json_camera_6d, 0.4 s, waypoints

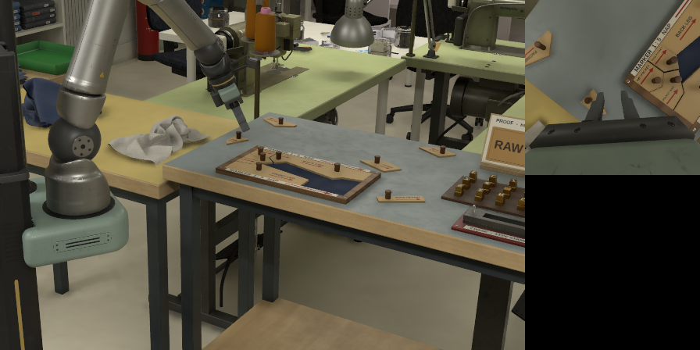R -50 -133 2235, 38 83 41, 18 37 -91, 30. Base. Camera 768, 2 -93 -37
{"arm": {"position": [-0.050, -0.133, 2.235], "rotation": [0.906, -0.423, 0.009, 0.181, 0.367, -0.912], "gripper": 0.030}, "base": [0.000, 0.000, 0.000]}

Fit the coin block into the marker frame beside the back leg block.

{"arm": {"position": [-0.069, -0.140, 2.287], "rotation": [0.722, -0.577, 0.383, 0.625, 0.304, -0.719], "gripper": 0.030}, "base": [0.000, 0.000, 0.000]}
